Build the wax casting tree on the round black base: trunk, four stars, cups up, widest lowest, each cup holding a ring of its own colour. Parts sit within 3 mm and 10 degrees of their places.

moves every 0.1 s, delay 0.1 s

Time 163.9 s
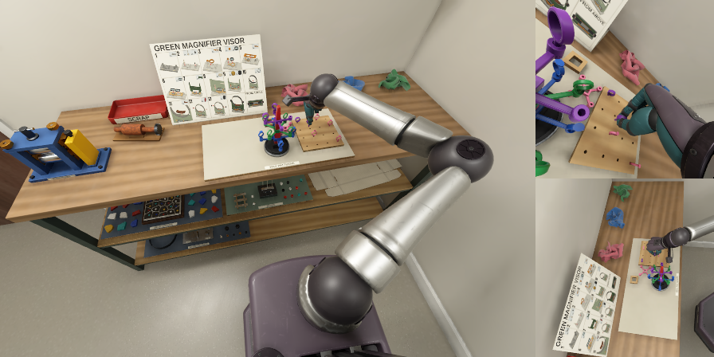C555 R539634416514599502498499600000t515537625i517549625m506544569r490540561l479540555e595579322

R479462461500522499500t502512496m500500497r500500497l500500498e481462492
R478463462500522499500m500500497r500501497l500501498e479465494
R479465464501522499500m500500497l500501498e477468496
R480468467500522500500
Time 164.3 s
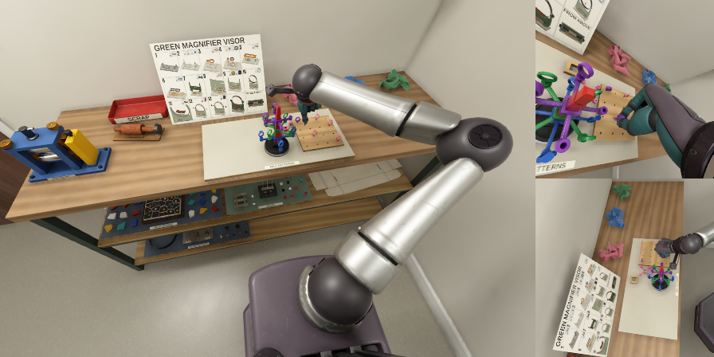C555 R532621403515599499523498597000t515537625i517549625m506544565r490541558l478541553e589566319

R481470470500522500500m500501498r500501499l500501498
R480472472500522500500
R478474474500522499500e469477504
R474477478500522499500m500501499r499501499e465482509
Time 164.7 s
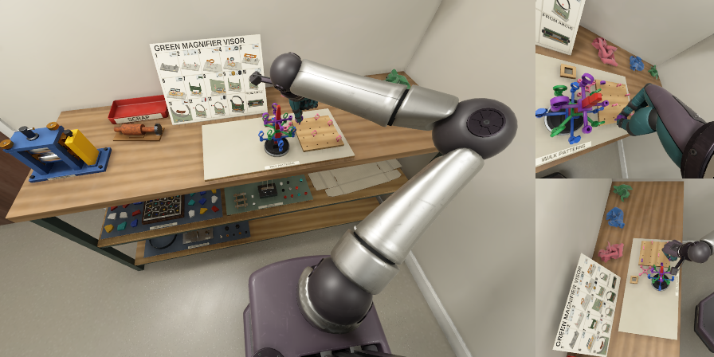C555 R525612393514599496548497588000t515537625i517549625m506545563r490542557l478542551e579556319

R471482482500521499500e459481510
R470488490501521499500e453480509
R472495496501520499500e452482509
R479502500501516499500e462489508
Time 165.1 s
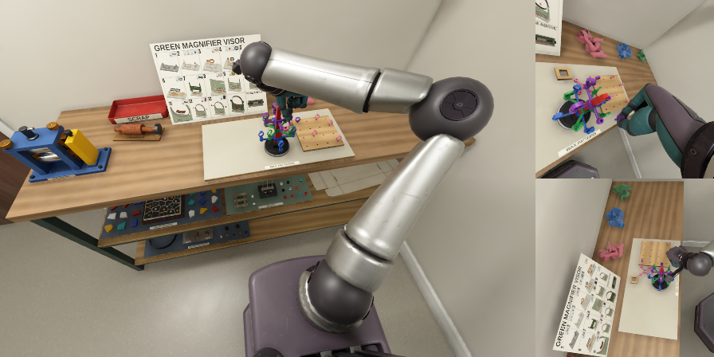C555 R515607389514599493568495573000t515537625i517549625m506546563r490542556l478542551e565550322

R487506501500511500500e474494507
R494506500t503513496i501494498r500501500e487498504
hold
hold
